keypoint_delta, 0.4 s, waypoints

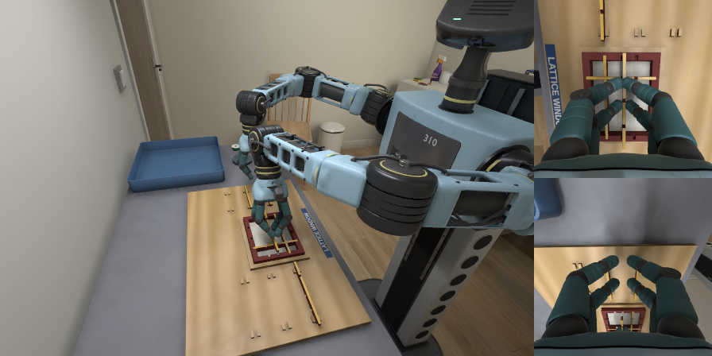R -36 448 717, 2 100 -8, 97 0 23, 9, tips 19 -13 131, 19 13 131, -19 13 131, -19 -13 131. L 21 460 473, 8 94 -33, -97 0 -23, 0, tips 19 6 131, 19 -7 131, -19 -7 132, -19 10 131. Base. Camera 518, 1 55 84, 100 -2 0

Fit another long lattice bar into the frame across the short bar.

R501500500503501502494501499t500500500i500500500m500500500r500499500 L500502499501501501501501501t500497499i500503498m500506498r500494498 B500500500
